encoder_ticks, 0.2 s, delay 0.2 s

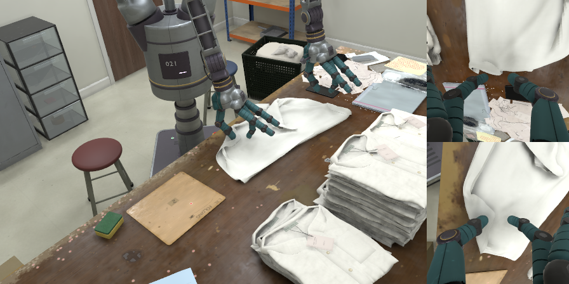R joints -45 76 -14 99 37 6 -63, 555 291 809, 13 22 -97, 40 88 25, 52, tips 0 -41 231, 37 164 207, 0 39 235, -37 164 207. L joints 55 33 -13 120 -42 -7 17, 321 716 867, 20 17 -97, -74 -62 -26, 52, tips 0 42 232, 37 -164 206, 0 -39 234, -37 -164 207. Torso joints 228. Camera 1999 247 1851, -80 -4 -60, 2 99 -10
1540,2913,1889,3171,2472,2113,1334,52,0,-41,231,37,164,207,0,39,235,-37,164,207,2671,2429,1901,3419,1575,1966,2237,52,0,42,232,37,-164,206,0,-39,234,-37,-164,207,228

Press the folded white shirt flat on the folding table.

1521,2885,1875,3187,2470,2131,1345,52,0,-42,232,37,164,206,0,40,235,-37,164,207,2671,2429,1901,3419,1575,1966,2237,52,0,42,232,37,-165,207,0,-39,234,-37,-164,207,228
